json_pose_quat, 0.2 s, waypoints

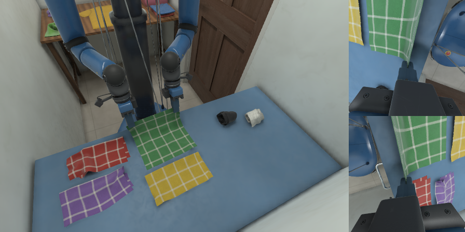R 350 -117 836, 30 4 -95, 95 9 30, 2. L 332 93 835, 30 3 -95, -95 -9 -30, 2. Base. Camera 801 -94 1444, -57 22 -79, 33 94 2
{"right": {"position": [0.350, -0.117, 0.836], "rotation": [0.100, 0.664, 0.732, 0.115], "gripper": 0.002}, "left": {"position": [0.332, 0.093, 0.835], "rotation": [0.112, -0.731, 0.665, -0.104], "gripper": 0.002}, "base": [0.000, 0.000, 0.000]}

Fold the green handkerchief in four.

{"right": {"position": [0.362, -0.116, 0.842], "rotation": [0.105, 0.667, 0.729, 0.117], "gripper": 0.000}, "left": {"position": [0.341, 0.095, 0.835], "rotation": [0.098, -0.742, 0.657, -0.086], "gripper": 0.000}, "base": [0.001, 0.000, 0.000]}
